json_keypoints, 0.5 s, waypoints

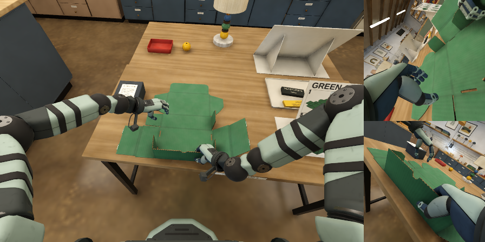R 397 -61 28, 2 36 -93, 97 22 11, 0, tips 19 40 100, 16 48 104, 4 46 102, -10 42 100. L 584 91 68, 19 -21 -96, -43 86 -28, 44, tips 13 -11 104, 18 -67 105, 3 -68 105, -11 -68 102. Base. Head 0 54. Camera 122 0 664, 58 0 -81, 0 -100 0
{"right": {"points": [394.3, -104.5, 139.5, 387.1, -62.8, 26.7, 406.5, -58.5, 28.9], "thumb": [19.3, 40.3, 100.0], "index": [15.8, 48.5, 104.1], "middle": [4.4, 45.8, 102.3], "ring": [-10.0, 42.2, 99.8]}, "left": {"points": [562.0, 117.2, 183.3, 570.8, 119.0, 59.4, 598.0, 64.0, 77.0], "thumb": [12.8, -11.2, 104.4], "index": [17.7, -67.5, 105.3], "middle": [3.1, -67.6, 105.1], "ring": [-10.9, -67.5, 102.0]}, "base": [0.0, 0.0, 0.000], "head": [0.000, 0.947]}

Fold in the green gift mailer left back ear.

{"right": {"points": [396.7, -103.9, 130.7, 388.2, -64.0, 17.4, 407.7, -59.7, 19.3], "thumb": [18.7, 63.7, 84.7], "index": [16.4, 28.8, 94.8], "middle": [4.4, 40.7, 100.1], "ring": [-9.9, 41.4, 99.5]}, "left": {"points": [535.7, 174.0, 216.9, 537.9, 166.0, 93.1, 567.5, 113.4, 113.3], "thumb": [12.7, -11.2, 104.1], "index": [17.6, -67.8, 105.3], "ring": [-10.9, -67.7, 102.0]}}
